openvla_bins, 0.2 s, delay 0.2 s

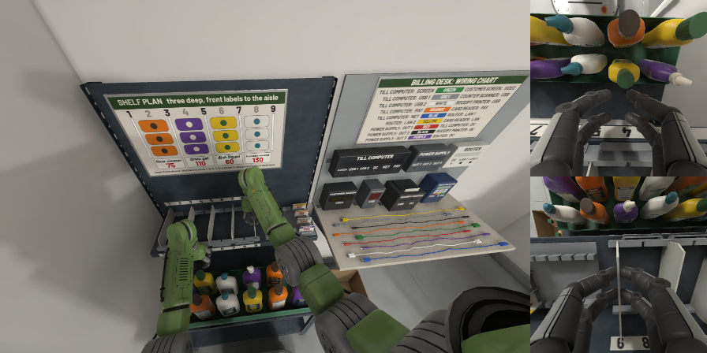R -50 195 805, 0 75 66, -99 7 -8, 0, tips 18 -6 146, 18 6 146, -18 7 146, -18 -6 146. L -281 370 765, -1 72 69, -99 7 -9, 20, tips 19 18 147, 18 -18 147, -18 -17 146, -18 18 146. Base. Camera 1692, 0 -76 -65

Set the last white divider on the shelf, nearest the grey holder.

129 133 134 130 128 131 0 128 128 128 128 128 128 128 128 128 128 128 128 128 128 128 128 128 128 40 128 128 128 128 128 128 128 128 128 128 128 128 128 128 128
